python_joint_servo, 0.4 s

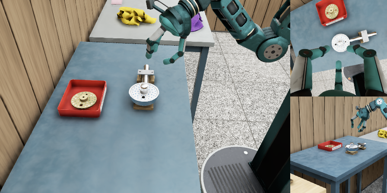R joints 16 14 122 29 -80 140, 544 -72 207, 41 -6 -91, -81 -48 -34, 52, tips 0 -34 152, 29 17 152, -29 17 152. Torso joints 779. Base. Camera 719 576 606, -16 -74 -65, -98 19 2
arm.servo_j([0.284, 0.240, 2.127, 0.513, -1.401, 2.449])
arm.gripper.move(0.052)
arm.move_thumb(0.000, -0.034, 0.152)
arm.move_index(0.029, 0.017, 0.152)
arm.move_middle(-0.029, 0.017, 0.152)
torso.move(0.779)
base.move(0.000, 0.000, 0.000)

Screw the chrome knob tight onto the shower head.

arm.servo_j([0.284, 0.240, 2.121, 0.513, -1.395, 2.447])
arm.move_index(0.029, 0.016, 0.152)
arm.move_middle(-0.030, 0.018, 0.153)
